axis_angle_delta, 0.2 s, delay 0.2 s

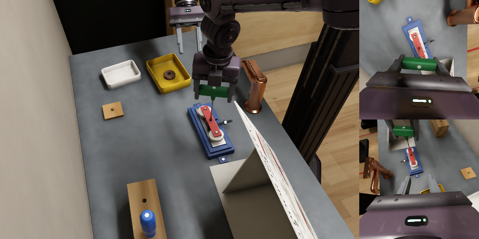R 409 -25 169, 11 74 -66, 99 -14 0, 44. L 397 165 159, 1 1 -100, -92 38 0, 75. Base. Camera 612 704 774, -14 -61 -78, -97 24 -2

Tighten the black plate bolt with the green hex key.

right position: 0.0 0.0 0.0
left position: -0.1 0.1 -0.3; rotation: -0.01 0.01 -1.00 39.9; gripper: 6.6
base: 0.0 0.0 0.0
